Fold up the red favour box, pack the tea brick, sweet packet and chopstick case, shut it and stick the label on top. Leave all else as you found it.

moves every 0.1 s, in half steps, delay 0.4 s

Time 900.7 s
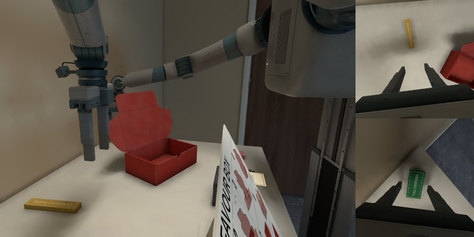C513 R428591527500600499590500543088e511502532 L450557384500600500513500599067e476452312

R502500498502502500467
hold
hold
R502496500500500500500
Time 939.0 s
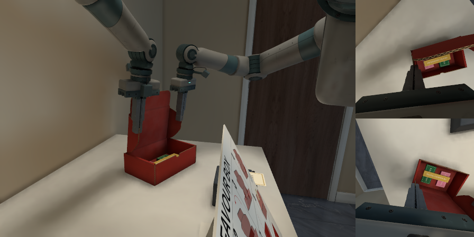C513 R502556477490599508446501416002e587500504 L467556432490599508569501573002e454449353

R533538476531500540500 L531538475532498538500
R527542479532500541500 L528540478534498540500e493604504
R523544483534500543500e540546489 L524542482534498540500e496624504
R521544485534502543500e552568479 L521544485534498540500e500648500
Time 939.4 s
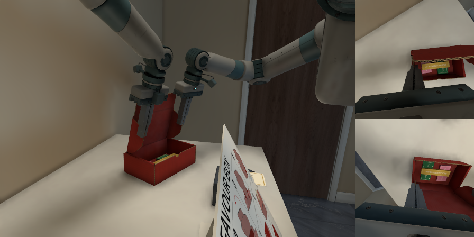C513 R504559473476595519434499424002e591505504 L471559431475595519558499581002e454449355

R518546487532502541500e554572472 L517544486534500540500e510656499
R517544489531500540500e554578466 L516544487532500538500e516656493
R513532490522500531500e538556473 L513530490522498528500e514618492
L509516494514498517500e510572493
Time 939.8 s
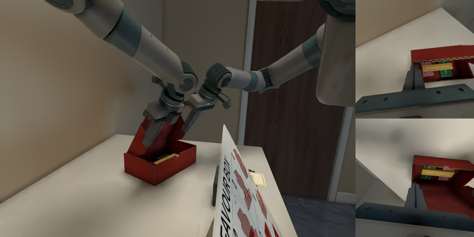C513 R508566470456582535435498424002e600514503 L475566428455582535559498581002e453462355

L503504497e504528496
hold
hold
hold
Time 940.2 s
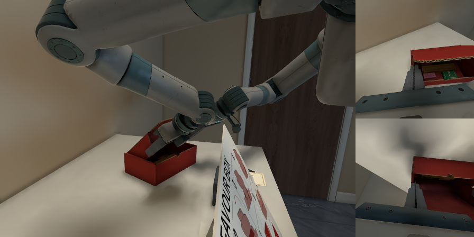C513 R510572468441566546436496423002e608525499 L477572426441566546559497581002e455485355

L501498499501500499518
hold
L501498499
hold
L503496497
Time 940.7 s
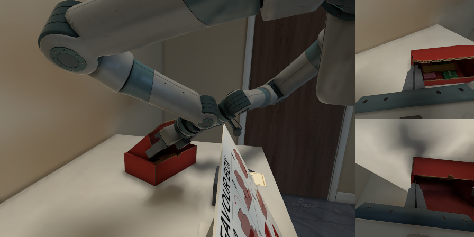C513 R510573468440564547436496423002e609526498 L477573426440564547559497580002e456489355

L516480485499500501500
L527462471497502503500
L523444444489510506500e486458486
L508438422480518505530e472446446
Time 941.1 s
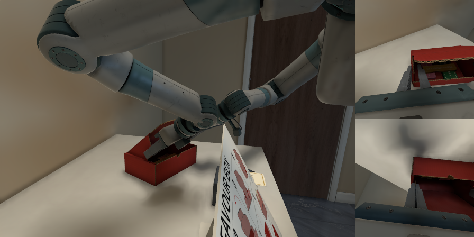C513 R510573468440564547436496423002e609526498 L477573426440564548559496580020e455489354

L488444414477524494500e454436379
L479456419482528476500e453428327
L482470445493524456500e461424309
L495482472505518439500e476424319
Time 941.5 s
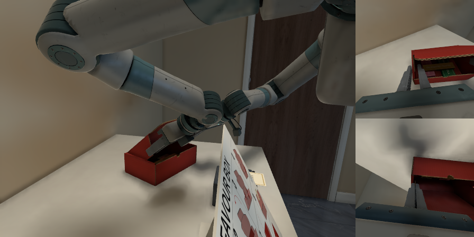C513 R510573468440565547436496423002e609526498 L480569423440565547560498580020e455487354

R501498499501500501500 L506490494510512428500
L511492506515508424500
L513490510515508421500
L513488510516506422500
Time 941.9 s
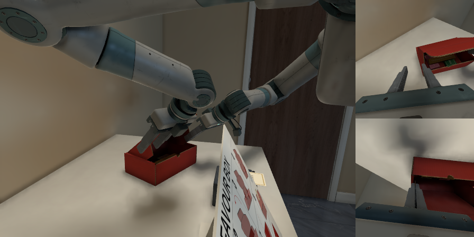C513 R510573468440565547436496424002e609526498 L478561410452574548571500571050e448476333

L510486510513506436500e506450455
L506486509512502455500e503452483
L504488507509502469500e501454507
L506494506506502475500e500456520
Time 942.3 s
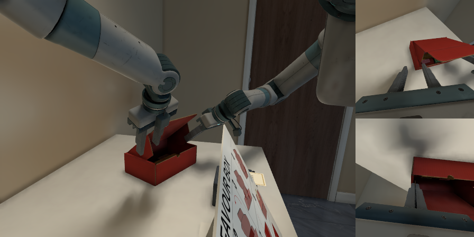C513 R510573468440565547436496423002e609526498 L479561410486583554568469566050e447467309

L506496503504502476500
L510496501502504476500e501438552
L504494501504502479500e502434557
L497496503503500483500e501460538
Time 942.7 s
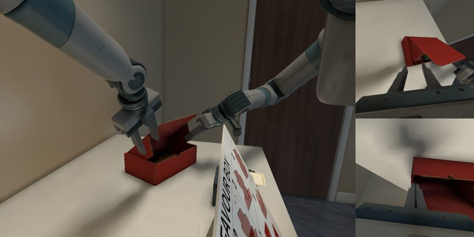C513 R510573468440565547436496423002e609526498 L480559411512580559557446562050e448460303

L496496504503498486500e500494511
L501494504502500487500e497528480
L510494501503502486500e497552463
L510494501503502486500e498564452
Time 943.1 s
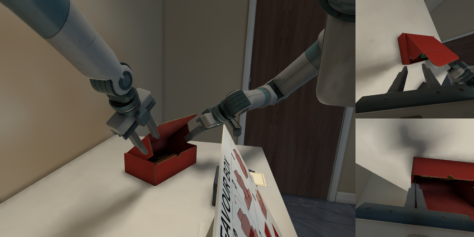C513 R510573468440564547436496423002e609526498 L481559411524576560551437559050e448452308

L508494500503502486500e500570452
L506494500503502486500
L504494499503500486500
L503494500503500486500
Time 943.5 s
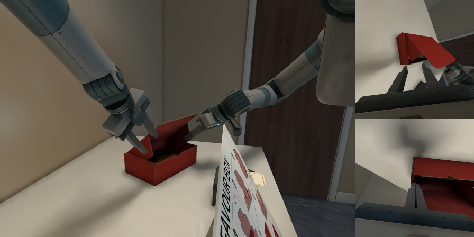C513 R510573468440565547436496423002e609526498 L480558412529573561545433559050e448452308

L503494500504500487500
L504496501504502487500
L504494501504502482500
L506490503506504466500
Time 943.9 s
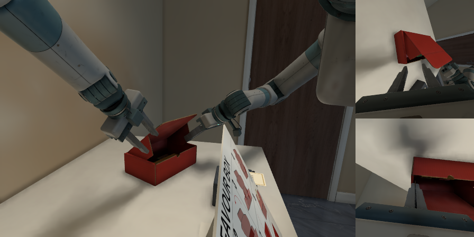C513 R510573468440564547436496423002e609526498 L480558412535570562541429557050e448462300

L506486503509504452500
L507482504512506438500
L504476507515506429500
L503472509516506425500e528634514
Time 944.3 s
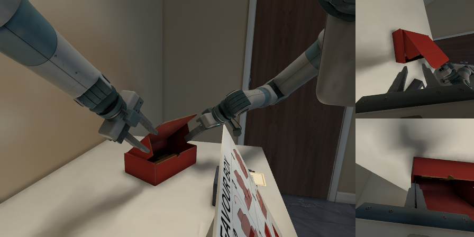C513 R510573468440564547436496423002e609526498 L481557412541566563535425556050e449470296

L500470508516506422500e537644523
L500470506516506422500e546654530
L497472503515506421500e553650540
L497472503515506421500e562650549
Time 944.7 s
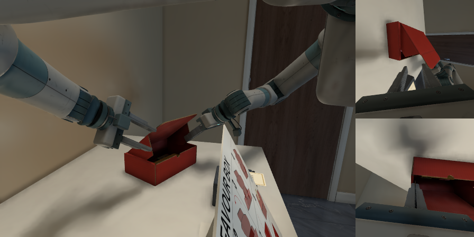C513 R510573468440565547436496423002e609526498 L481556413559549564514415552050e452486293

L494474503515506424500e570646554
L496482501510504442500e559612546
L500490500507502465500
L501494499
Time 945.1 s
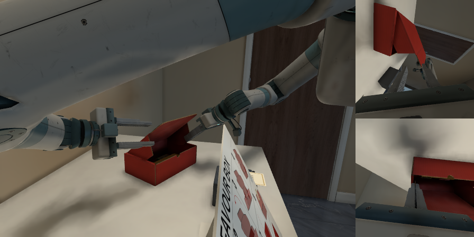C513 R510573468440565547436496423002e609526498 L480551414575515564479413544050e458507297

hold
hold
hold
hold
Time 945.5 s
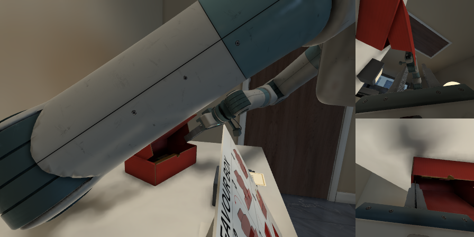C513 R510573468440565547436496423002e609526498 L479548414576484563451422540050e467526303

hold
L504498501
L506498503
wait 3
L525494517501500501500e511518509
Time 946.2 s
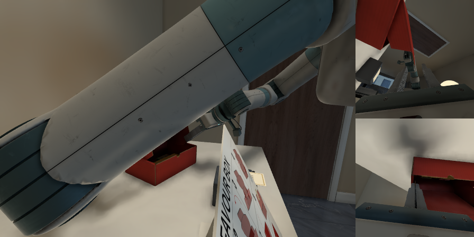C513 R510573468440564547436496423002e609526498 L479548414576482562450423539050e468527304

L546490533503500506500e523534511
L568488546504502507500e535550519
L569486547504502507460e539554523
L552488536504500504460
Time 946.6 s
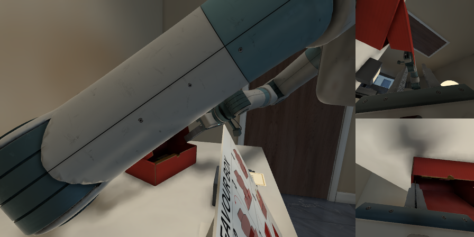C513 R510573468440564547436496423002e609526498 L480548415576482562450423540050e468527304

L530492521503500503468
hold
hold
hold
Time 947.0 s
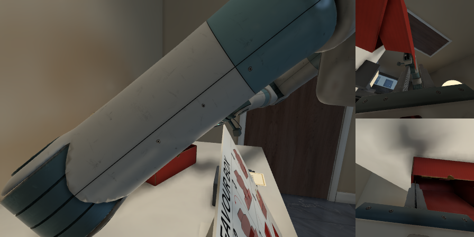C513 R510573468440564547436496423002e609526498 L489546421577483561453421538017e472533306

R501498499500500500518
hold
R501498499
hold
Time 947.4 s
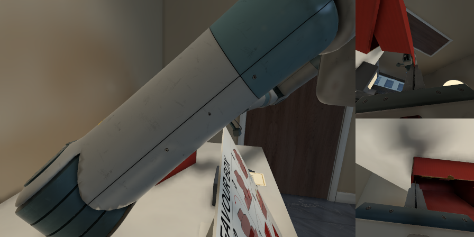C513 R510573468440564547436496424002e609526498 L491546423577484561453420538002e474536307

R506494497
R518480487
R537462478503498500500
R561446488509492492500
R579440509511482483500e538446541
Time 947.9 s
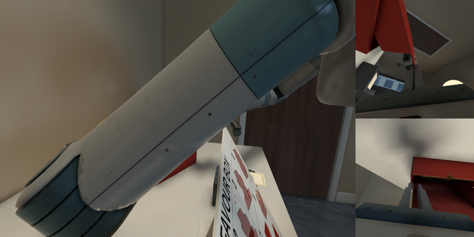C513 R510573468440565547436496424020e609526498 L491546423577483561453420538002e474536307

R578442533512468472500e557408564
R565452546509456463500e569380575
R535466541499444459500
R508478531488440456500
